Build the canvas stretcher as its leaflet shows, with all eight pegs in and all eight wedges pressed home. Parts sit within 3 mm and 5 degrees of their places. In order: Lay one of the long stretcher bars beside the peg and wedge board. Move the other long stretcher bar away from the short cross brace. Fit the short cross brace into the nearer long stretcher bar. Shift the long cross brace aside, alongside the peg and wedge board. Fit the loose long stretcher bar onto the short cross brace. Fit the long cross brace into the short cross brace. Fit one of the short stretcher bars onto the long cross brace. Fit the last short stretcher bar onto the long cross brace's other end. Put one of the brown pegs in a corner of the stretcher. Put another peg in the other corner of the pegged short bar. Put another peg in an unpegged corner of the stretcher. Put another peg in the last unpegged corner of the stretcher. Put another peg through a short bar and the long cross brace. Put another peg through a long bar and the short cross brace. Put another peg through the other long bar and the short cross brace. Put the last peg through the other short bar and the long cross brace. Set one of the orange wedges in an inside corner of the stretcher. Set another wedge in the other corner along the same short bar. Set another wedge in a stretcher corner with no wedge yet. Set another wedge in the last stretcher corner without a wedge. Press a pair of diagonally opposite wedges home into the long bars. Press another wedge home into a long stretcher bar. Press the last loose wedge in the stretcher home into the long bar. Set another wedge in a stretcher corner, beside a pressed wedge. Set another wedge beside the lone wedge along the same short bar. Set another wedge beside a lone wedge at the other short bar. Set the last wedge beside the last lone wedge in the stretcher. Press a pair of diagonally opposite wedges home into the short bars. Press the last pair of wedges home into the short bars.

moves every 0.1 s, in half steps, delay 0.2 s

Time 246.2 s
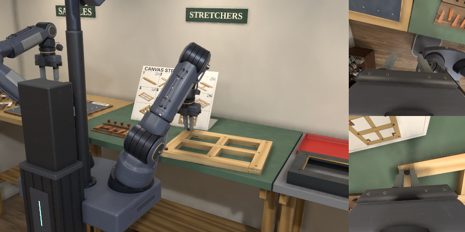C518 R518635627508598516588501452026e518542547 L362584624500600500592500462059e331549557

R500484500
R480474499
R443470499
R409476502
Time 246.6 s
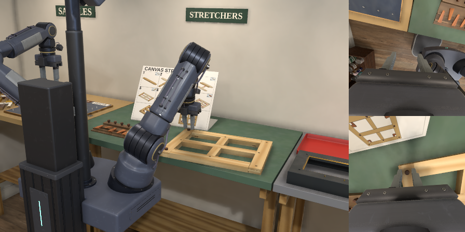C518 R518632627508598516588501452026e517541546 L362584624500600500592500462059e331549557

R392488504
R387496504
R385500503
R384500504499500502500
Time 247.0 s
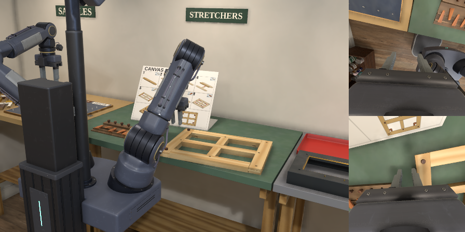C518 R501628628508598516588501452026e512539548 L362584624500600500592500462059e331549557

R391502502
R401508503500500500500e464506540
R423516501
R449524502500500500500
